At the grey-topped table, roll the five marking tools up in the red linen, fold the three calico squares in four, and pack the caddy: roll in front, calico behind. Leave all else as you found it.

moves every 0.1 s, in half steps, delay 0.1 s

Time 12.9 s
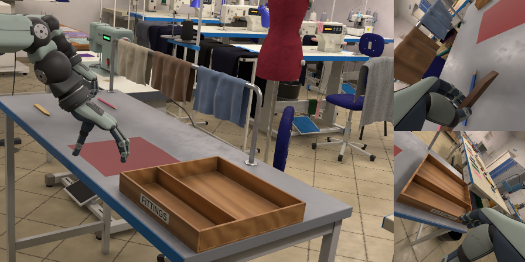C517 R461596502500600499600500505081t513490603i518589604m503590605r489590602e385534459 L418613685499600500400499497010t513471604i517449605m503449605r489449602e329558700

L539496407498470500500t500488496m500503499r500501500
L539496409500470500500
L528498436500478500500
L513498473
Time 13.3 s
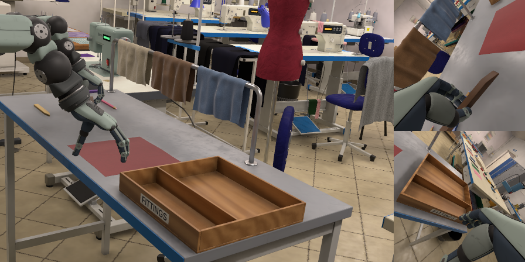C517 R461596502500600499600500505081t513490603i518589604m503590605r489590602e385534459 L426613668499600500403500477009t513471604i517449605m503449605r489449602e354559704

hold
hold
hold
hold
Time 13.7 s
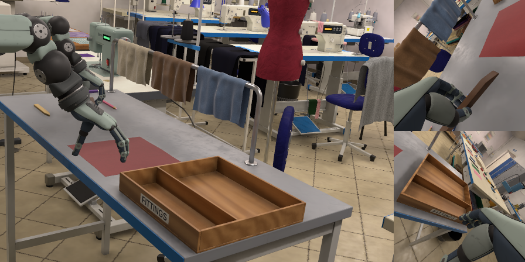C517 R461596502500600499600500505081t513490603i518589604m503590605r489590602e384534459 L426613667500600500403500476009t513471604i517449605m503449605r489449602e355559704

hold
L507500491500496500500
L512502481500494500500
L516504475498494500500
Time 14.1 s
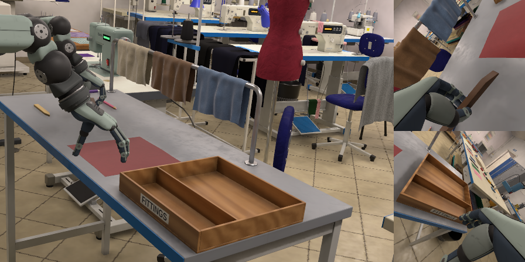C517 R461596502500600499600500505081t513490603i518589604m503590605r489590602e385534459 L428613665499600500403499474009t513471604i517449605m503449605r489449602e360559704

Re502502500 L514502477498494500500e545484494
L511500485500494500500e537472492
L511496489502494498500e537470492
L509500487502494500500e543476488
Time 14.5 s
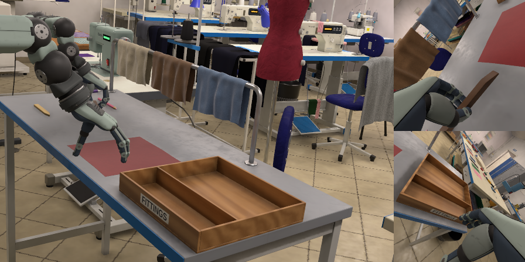C517 R461596502500600499600500505081t513490603i518589604m503590605r489590602e385534459 L431613662500600499405500470009t513471604i517449605m503449605r489449602e369555703

L521504470500490500500e571460477
L539508450500484500500e613438453
L550508437500480500500e632424426
L551508431500478500500e628426406
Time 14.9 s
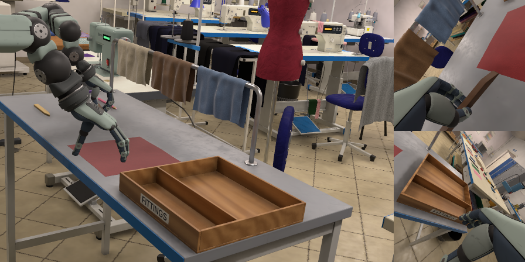C517 R461596502500600499600500505081t513490603i518589604m503590605r489590602e385534459 L439615652499600500408499460009t513471604i517449605m503449605r489449602e390543693

L545508428500480500500e611432392
L535508425500484500500e591442386
L528508420500490498500e574448381
L518508419500494498500e556456381
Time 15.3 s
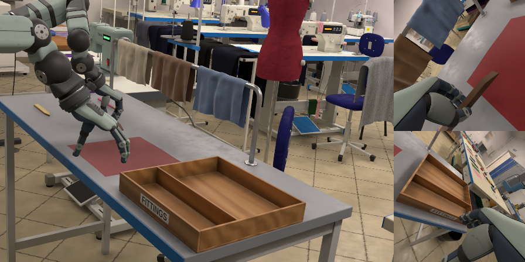C517 R461596501500600499600500505081t513490603i518589604m503590605r489590602e384534459 L448617636500600500414500449009t513471604i517449605m503449605r489449602e410530668

L514508419500496500500e541464383
L512508419500496500500e531470384
L510508419500496500500e521474386
L510508419e511478387
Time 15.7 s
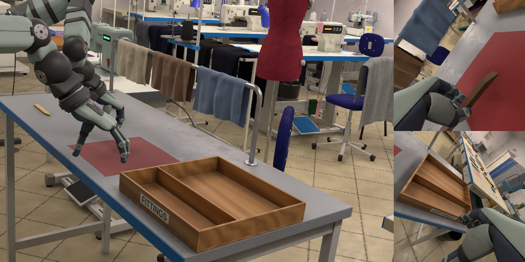C517 R461596501500600500600500505081t513490603i518589604m503590605r489590602e384534459 L451619619500600501416500446009t513471604i517449605m503449605r489449602e417523643

L512510423498496500500e505492402
L508512435
L505518452500498500500
L503526470
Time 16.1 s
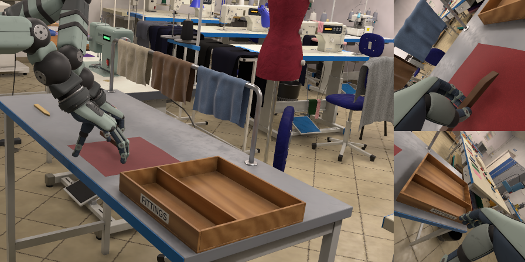C517 R461596501500600500600500505081t513490603i518589604m503590605r489590602e385534459 L453622604500600500417500444009t513471604i517449605m503449605r489449602e418523625

L502526484
L498524496498500500500
L498514502
L498506502
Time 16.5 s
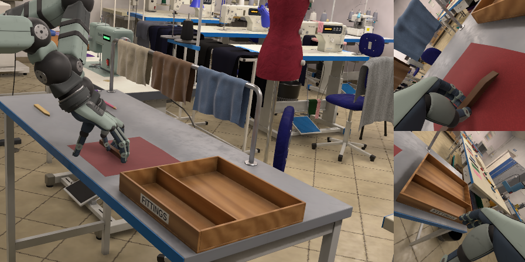C517 R461596501500600500600500505081t513490603i518589604m503590605r489590602e385534459 L454627602500600500417500444009t513471604i517449605m503449605r489449602e420527622

hold
Lt499489496i500509497
hold
hold
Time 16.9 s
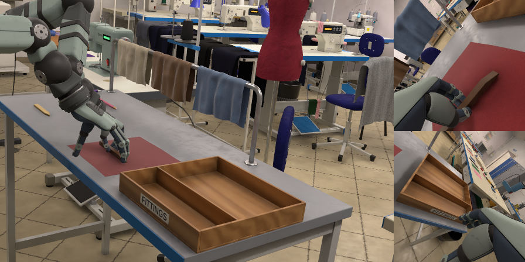C517 R461596501500600500600500505081t513490603i518589604m503590605r489590602e384534459 L454627602500600500417500444009t512471604i518449605m503449605r489449602e420528622

hold
L497498506
hold
hold
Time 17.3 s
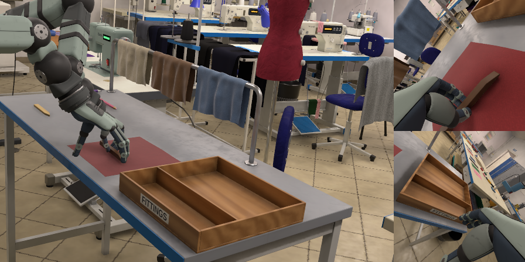C517 R461596501500600500600500505081t513490603i518589604m503590605r489590602e384534459 L454627602500600500417500444009t512471604i518450605m503449605r489449602e420527623

L500500502
L500502502
L500504502500498500500
L500506502
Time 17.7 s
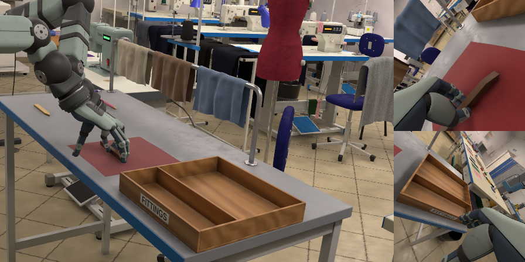C517 R461596501500600500600500505081t513490603i518589604m503590605r489590602e384534459 L454628602500600500418500443009t512471604i518450605m503449605r489449602e421528622

L500506502500498500500
L500504502500498500500
L500504502500498500500t500491497i500506498m500502500
Lt500497499i500502499m500501500r500501500
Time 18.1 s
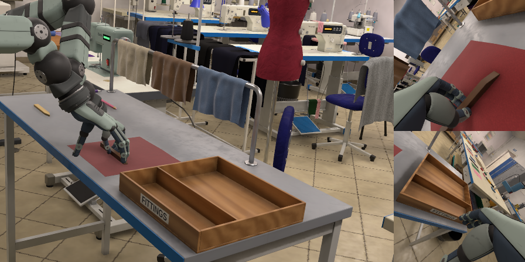C517 R461596501500600500600500505081t513490603i518589604m503590605r489590602e384534459 L455629602500600500418500442010t512471604i518449605m503449605r489449603e421529622

Lt500501500i500499500m500499500r500499500
hold
Li500499500m500499500r500498500
Lt500501500i500499500m500498500
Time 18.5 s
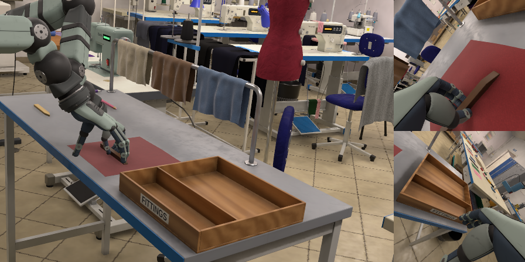C517 R461596501500600500600500505081t513490603i518589604m503590605r489590602e384534459 L455629602500600500418500442013t512473604i518448605m503448605r489448603e421529622

Lt500503500i500497500m500497500r500497500
hold
Lr500497500
Li500498500m500499500
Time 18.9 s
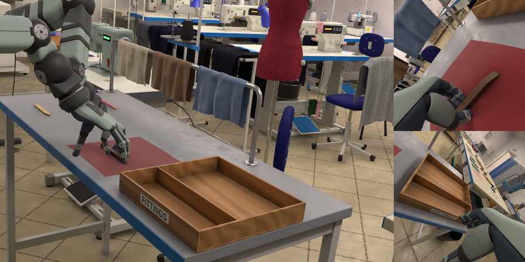C517 R461596501500600500600500505081t513490603i518589604m503590605r489590602e385534459 L455629602500600500418500442018t512476604i518445605m503445605r489444603e421529622

Lt500501501
Lm500499500
hold
Lt501501500
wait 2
L498484502t500501500i500499500r500499499
L498470504t500502500i500498500m500498500r500498499
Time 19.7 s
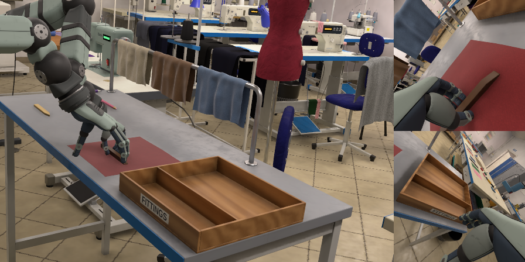C517 R461596501500600500600500505081t513490603i518589604m503590605r489590602e384534459 L455628602500600500418500442021t513478604i518444605m503444605r489443602e421528622

L497456512
L496448524
L493456554t500501500
L490474581t500501500i500499500m500499500r500499500
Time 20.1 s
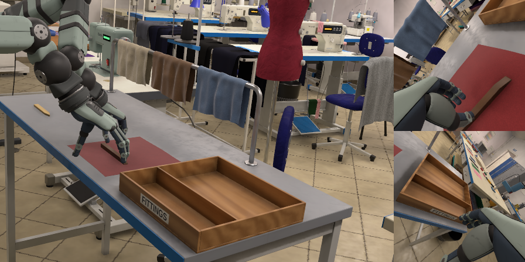C517 R461596501500600500600500505081t513490603i518589604m503590605r489590602e384534459 L454619608500600500418500442025t513479605i518442605m503442605r489442602e417521629

L489486597e486486587
L486492599t500501500e481494589
L486494599e475496590
L487496597t500501500i500499500m500499500r500499500e469500591
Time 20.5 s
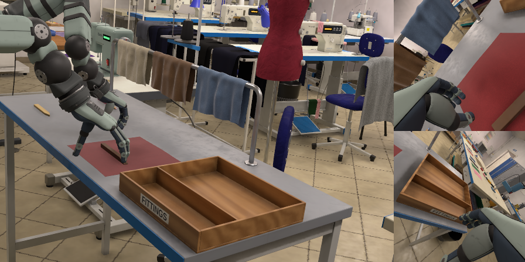C517 R461596502500600500600500505081t513490603i518589604m503590605r489590602e385534459 L452617629500600500418500442026t512480604i518441605m503441605r489441602e412518649

L487494597e461502591
L486494599t500501500e451508594
L488494599t500501500e443512593
L489496597t500501500i500499500m500499500r500499500e437518590
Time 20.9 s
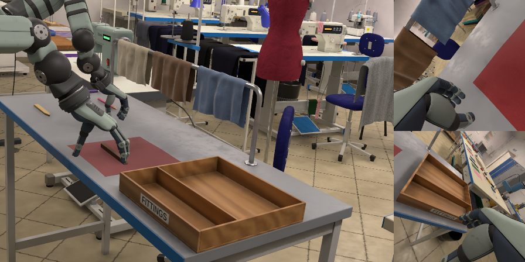C517 R461596501500600500600500505081t513490603i518589604m503590605r489590602e384534459 L449616650499600500418499442028t512481604i518440605m503440605r489440602e402519670

L487496597502500498500e429524588
L485494597t500501500
L480494599
L476496598
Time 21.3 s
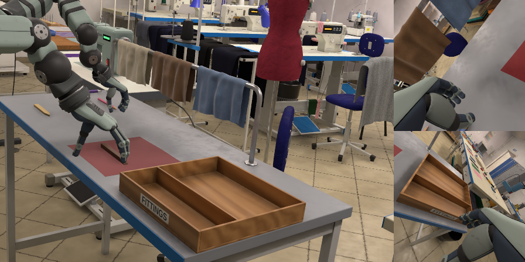C517 R461596502500600500600500505081t513490603i518589604m503590605r489590602e384534459 L446615671500600500418500442029t512482604i518439605m503439605r489439602e384525688

L473500596
L471500592t500501500i500499500m500499500r501499500
L477500570
L483500547502502500500e455552524
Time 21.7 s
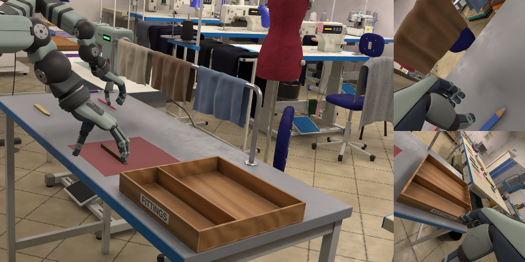C517 R461596502500600499600500505081t513490603i518589604m503590605r489590602e384534459 L441615689500600499418500442031t512482604i518439605m503439605r490438602e365537700

L491498533e461574524
L491498533e464620523
L486498539e471634513
L481498554e472620501
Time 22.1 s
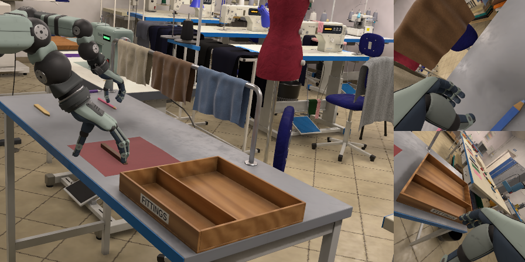C517 R461596502500600500600500505081t513490603i518589604m503590605r489590602e385534459 L439615697500600500417500443031t512482604i518439605m503438605r490438602e357561704

L473500576e465592493
L467504591e461560490
L467502595e458528494
L471498594t500501500r500499500e468506497
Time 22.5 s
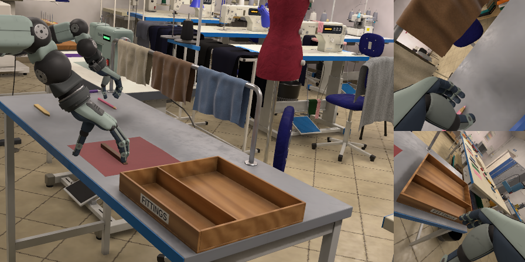C517 R461596502500600499600500505081t513490603i518589604m503590605r489590602e385534459 L433616715500600499418499443031t512482604i518439605m503438605r490438602e349576702

L471498592502502500500e474490499
L473500588e480488500
L476506580
L482520563i500499500m500499500
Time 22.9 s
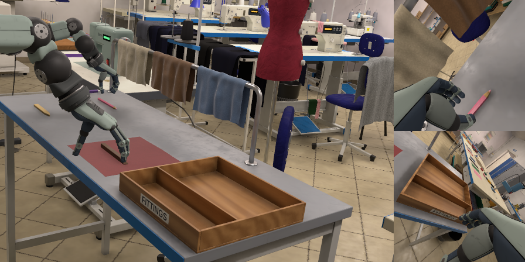C517 R461596502500600499600500505081t513490603i518589604m503590605r489590602e385534459 L428617734500600500417499444032t512483604i518439605m503438605r490437602e345574702

L486536539
L492542519
L495540506
L498534500
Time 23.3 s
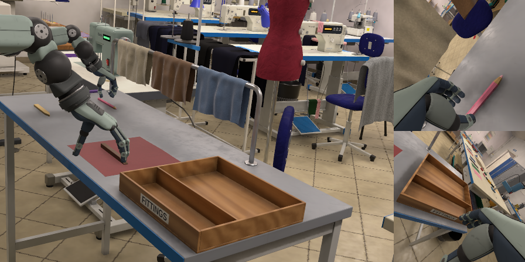C517 R461596502500600499600500505081t513490603i518589604m503590605r489590602e385534459 L426626740500600500417500444033t512483604i518438605m503438605r490437602e344576702

L498524498
L498514498
hold
hold
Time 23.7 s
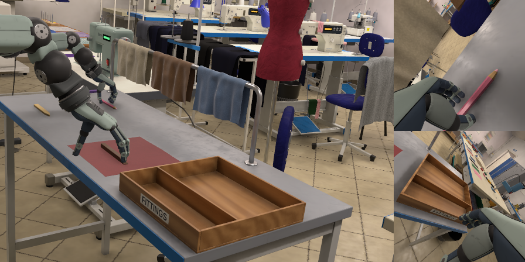C517 R461596502500600499600500505081t513490603i518589604m503590605r489590602e385534459 L426630740500600500417500444033t512483604i518438605m503437605r490437602e343577701

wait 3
L498496496
hold
L498498496
hold
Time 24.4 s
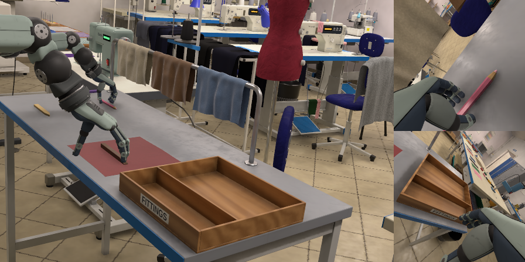C517 R461596502500600499600500505081t513490603i518589604m503590605r489590602e385534459 L426629739500600500417500444033t512483604i518438605m503437605r490437602e343577701

hold
L498500500t501498500i500502500m500503500r500502500
L498502500i500501500m500501500r500505500
Lt501493499i499504499m500502499r500506500
L498500498t500498500i500502500m500503500r500501500
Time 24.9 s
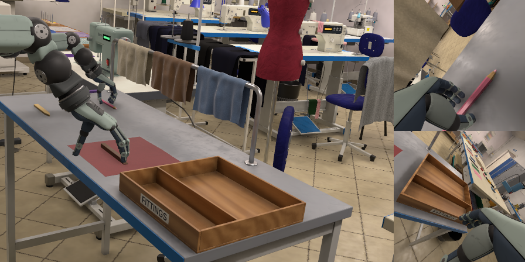C517 R461596502500600499600500505081t513490603i518589604m503590605r489590602e385534459 L426630739500600500417500444030t513482604i518439605m503439605r490440602e343577701

Lt500496500i500504500m500505500r500502500
Lt500497500r500504500
Lt500497500i500504500m500505500
Lt500497500i500504500m500505500r500504500
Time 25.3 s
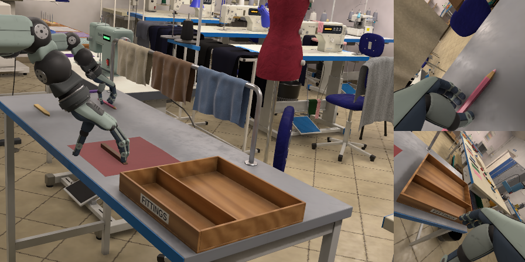C517 R461596502500600499600500505081t513490603i518589604m503590605r489590602e385534459 L426630739500600500417500444021t513477604i518443605m503444605r490444602e343577701

Lt500497500i500504500m500505500r500504500
Lt500497500i500504500m500505500r500504500
Lt500497500i500505500m500505500r500504500
Lt500497500i500505500m500505500r500504500
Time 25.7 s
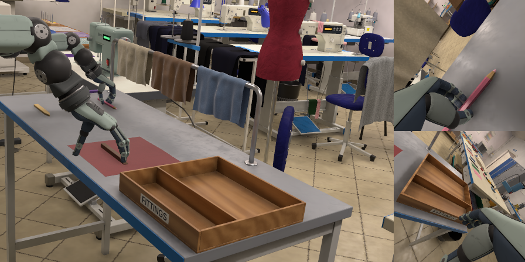C517 R461596502500600499600500505081t513490603i518589604m503590605r489590602e385534459 L426630739500600500417500444013t513474604i518447605m503449605r490449602e343577701

Lt499496500i500505500m500506500r500504500
Li500505500m500504500r500504500
Lt500501500i500505500m500500499r500504500
Lt500499500i500503500m501502499r500505500
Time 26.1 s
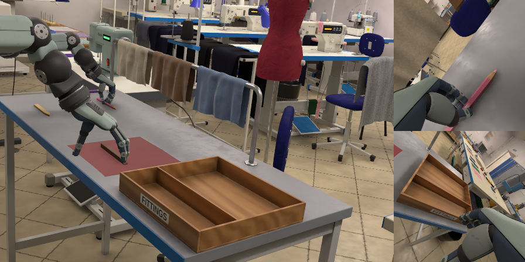C517 R461596502500600499600500505081t513490603i518589604m503590605r489590602e385534459 L426630739500600500417500444007t513473605i518452606m503453606r490454602e343577701

Lt500494499i500502499m501504499r500506500
Lt501490497i499503498m500504499
Lm500503499r500501499
Lt501490497i500503499m500504499r500502499
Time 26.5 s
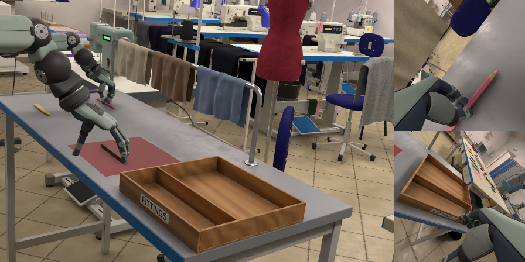C517 R461596502500600499600500505081t513490603i518589604m503590605r489590602e385534459 L426630739500600500417500444005t513472604i517454605m503455606r490457603e343577701

hold
Lt500492498m500504498r500502499
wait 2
Lt500496499i500501500m500502500r500501500
Lt500499500i500499500m500500501r500500501
Lt500501500m500499501r500499500
L498502500i500499500m500499500r500499500
Lt500501500i500499500m500498500r500498500
Lt500501500i500498500r500498500
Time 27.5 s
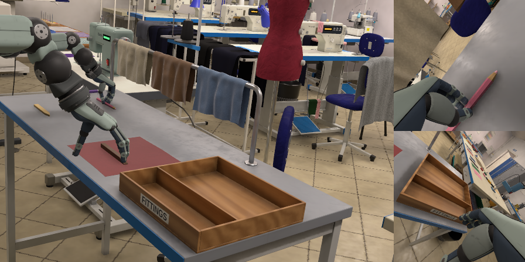C517 R461596502500600499600500505081t513490603i518589604m503590605r489590602e385534459 L426630739500600500417500444007t513473605i518453605m503454607r489456603e343577701

Lt500505500i500494500m500494500r500494500
Lt500509499i500491500m501488498r500489500
Lt500509499i500491500r500487500
Lt500504500m501493499r500491500
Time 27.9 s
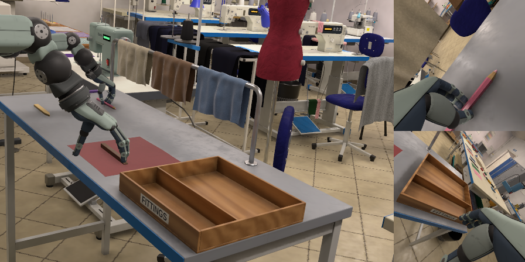C517 R461596502500600499600500505081t513490603i518589604m503590605r489590602e385534459 L426630739500600500417500444020t513479604i518447605m503446605r489449603e343577701

Lt500499500m500498500
hold
L498498498
L496500498
L494502497
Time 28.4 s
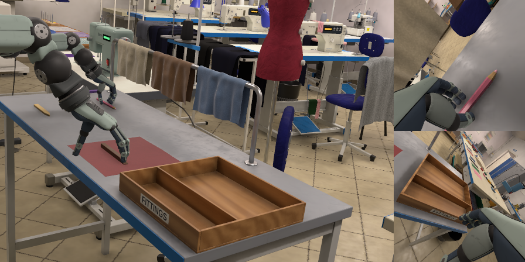C517 R461596502500600499600500505081t513490603i518589604m503590605r489590602e385534459 L426630739500600500417500444025t513480604i518442605m503442605r489442603e343577701

L494502497
L496502498
Li499500500
hold
